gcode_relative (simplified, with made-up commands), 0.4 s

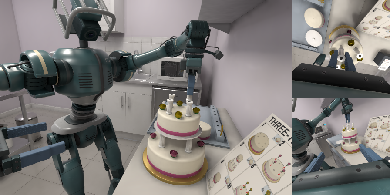R 394 -318 238, 8 99 -9, 100 -8 0, 110. L 522 126 286, 1 0 -100, 44 -90 0, 21. Base. Camera 757 -429 438, -59 75 -30, 77 63 4

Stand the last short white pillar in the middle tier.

T2 G91 G1 X0.1 Y-0.3 Z-32.6 A0.0 B0.0 C0.0 S14.6
